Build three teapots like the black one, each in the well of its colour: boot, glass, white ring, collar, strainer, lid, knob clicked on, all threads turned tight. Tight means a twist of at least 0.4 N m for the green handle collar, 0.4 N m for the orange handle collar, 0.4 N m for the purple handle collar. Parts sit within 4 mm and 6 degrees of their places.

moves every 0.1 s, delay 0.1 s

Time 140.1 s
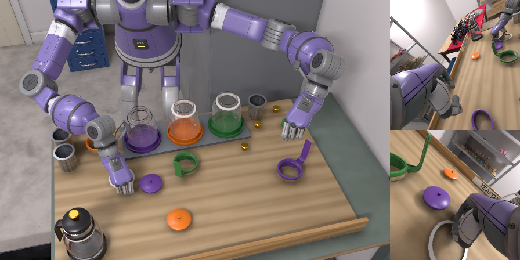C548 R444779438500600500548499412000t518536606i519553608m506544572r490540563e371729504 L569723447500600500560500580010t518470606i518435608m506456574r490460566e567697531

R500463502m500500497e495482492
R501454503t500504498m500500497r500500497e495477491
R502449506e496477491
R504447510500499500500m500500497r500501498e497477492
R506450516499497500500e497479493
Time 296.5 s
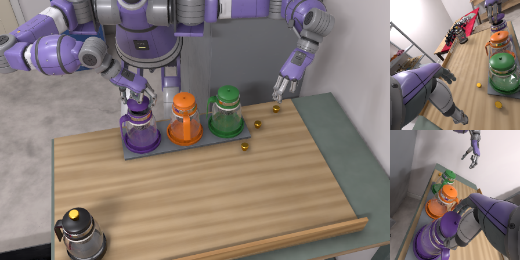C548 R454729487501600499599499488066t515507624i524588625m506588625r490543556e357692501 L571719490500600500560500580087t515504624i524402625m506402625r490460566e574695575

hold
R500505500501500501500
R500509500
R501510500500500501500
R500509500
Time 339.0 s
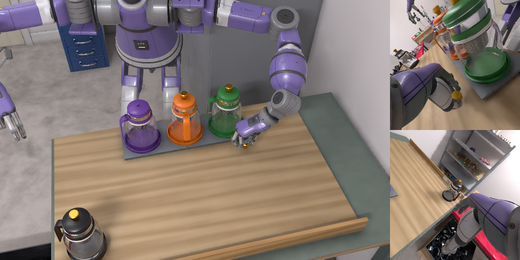C548 R369718452499600500555500416087t515496625i524597626m506598625r490540566e327689537 L543767479500600500599500510019t514472624i525439626m507437625r490460561e573697547

L489452501
L483452501500501500500r500499497
L477455502
L471459503
L465465504t502487497r500499499
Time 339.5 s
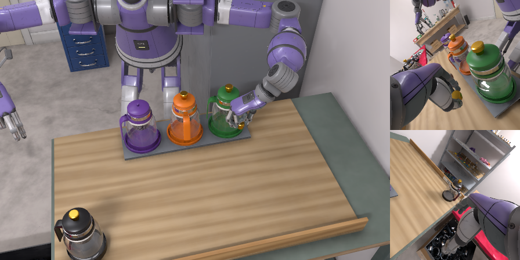C548 R369718452499600500555500416087t515496625i524597626m506598625r490540566e327689537 L535742480500600499600500510019t515472624i524440626m506438625r490459557e574692550

L460470504
L456475504500501500500
L453479504
L452484504500501501500e495498478
L450488505e491497473
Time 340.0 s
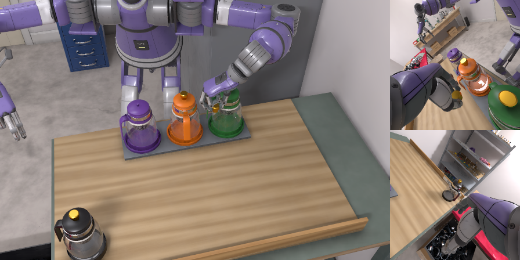C548 R369718452499600500555500416087t515496625i524597626m506598625r490540566e327689537 L513727482501600499600499509019t515472625i524440626m506438625r490458556e572692543

L450490505500501500500e491498472
L450493505e487498468
L450493505500501501500e484498466
L450493505e480498464
L450494505500501501500e477496463
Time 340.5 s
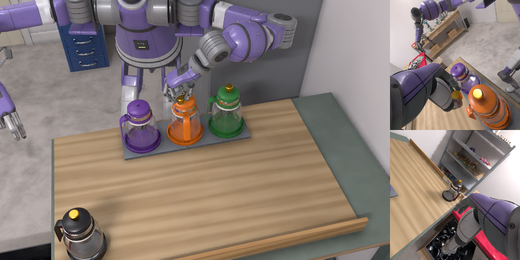C548 R369718452499600500555500416087t515496625i524597626m506598625r490540566e327689537 L485721485501600500600499507019t515472625i524440626m506438625r490458556e566691527

L450494505
L452496504500501500500
L457499504
L468508503
L482514502500500501500
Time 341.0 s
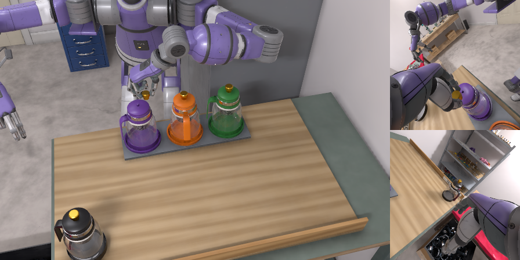C548 R369718452499600500555500416087t515496625i524597626m506598625r490540566e327690537 L459719487501600500600499505019t515472625i524440626m506438625r490458556e551688507

L493510501
hold
L500500500
L500500500
L500501500
L499504500501500500500
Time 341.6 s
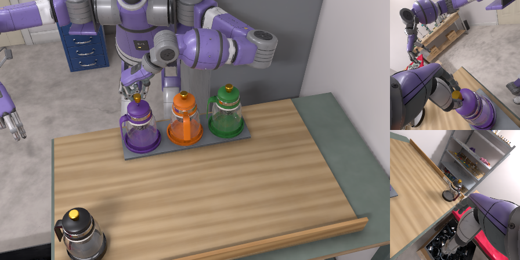C548 R369718452499600500555500416087t515496625i524597626m506598625r490540566e327690537 L454723488500600500600500505019t515472625i524440626m506438625r490458556e548690504

L499507499503500500500m500504499r500499499
L499507499e500500500
L500506500
L500505500
L500505500
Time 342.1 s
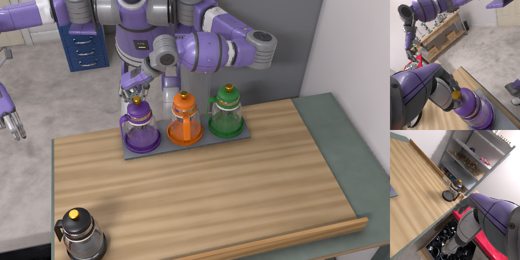C548 R369718452499600500555500416087t515496625i524597626m506598625r490540566e327689537 L453726488500600502600500505019t515472625i524439626m506437626r490457555e548691504

L500504500
L500504500
R500500500 L500503500
hold
hold
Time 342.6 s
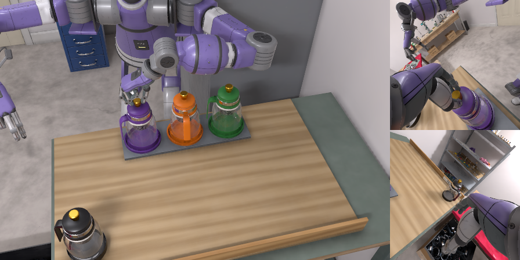C548 R369718452499600500555500416087t515496625i524597626m506598625r490540566e327689537 L453728488500600502600500505019t515472625i524439626m506437626r490457555e548692504

Lt501494499i499504499m500502499
Lt500499500i500501500m500501500
Lt500501500i500499500m500499500
Lt500501500i500498500m500498500
Lt500502500i500498500m500497500
Lt500502500i500497500m500497500
Lt500504500i500492500m500496500r500502504
Lt501501500i500494499r500503506
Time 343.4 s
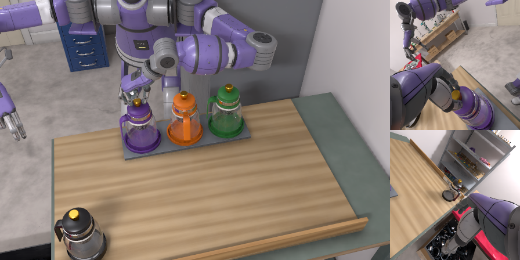C548 R369718452499600500555500416087t515496625i524597626m506598625r490540566e327689537 L453728488500600503600500505026t514476625i524436626m506433626r490457556e548692504

Lt501499500r500502508
hold
L500495500499500500500r500500504
L501488500498500500500i500501500
L501487500498500500500
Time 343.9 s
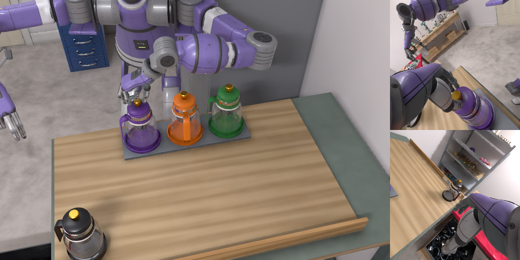C548 R369718452499600500555500416087t515496625i524597626m506598625r490540566e327689537 L453727488500600502600500505030t515475625i524430625m506431626r490460564e548691504

L501493500r500500501
hold
hold
Lt500496500i500503500m500503500
Lt500494500i500505500m500506500
Lt500494500i500505500
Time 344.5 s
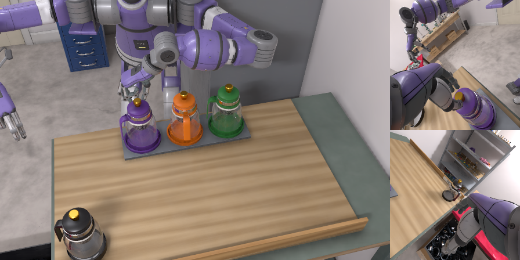C548 R369718452499600500555500416087t515496625i524597626m506598625r490540566e327689537 L454724488500600500600500505025t515473625i524433625m506433626r490460566e548690504

Lt500494500i500505500m500506500
Lt500495500i500505500m500506500
Lt500495500i499505500m500506500
Lt500494500i499506500m500506500
Lt500494500i500506500m500506500
